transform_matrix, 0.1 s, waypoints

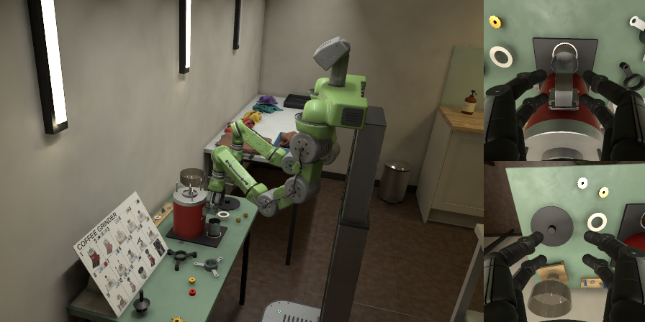R 470 -268 920, 4 0 -100, 0 100 0, 52, tips 19 -35 146, 18 34 146, -18 34 146, -18 -34 146. L 482 2 888, 8 -1 -100, 0 100 -1, 46, tips 19 31 147, 18 -31 147, -18 -31 146, -18 31 146. Base. Camera 5 1536 1811, 21 -89 -40, -96 -26 7
right matrix: -0.999 -0.002 0.038 0.470 -0.002 1.000 0.000 -0.268 -0.038 0.000 -0.999 0.920; gripper: 0.052; thumb: 0.019 -0.035 0.146; index: 0.018 0.034 0.146; middle: -0.018 0.034 0.146; ring: -0.018 -0.034 0.146
left matrix: -0.996 0.003 0.085 0.482 0.002 1.000 -0.011 0.002 -0.085 -0.010 -0.996 0.888; gripper: 0.046; thumb: 0.019 0.031 0.147; index: 0.018 -0.031 0.147; middle: -0.018 -0.031 0.146; ring: -0.018 0.031 0.146
base: 0.000 0.000 0.000

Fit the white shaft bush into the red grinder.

right matrix: -0.999 -0.002 0.038 0.470 -0.002 1.000 -0.001 -0.268 -0.038 -0.001 -0.999 0.920; gripper: 0.053; thumb: 0.019 -0.034 0.146; ring: -0.018 -0.034 0.147
left matrix: -0.996 -0.010 0.085 0.482 -0.010 1.000 -0.001 0.002 -0.085 -0.001 -0.996 0.919; index: 0.018 -0.031 0.146; middle: -0.018 -0.031 0.147; ring: -0.018 0.030 0.146
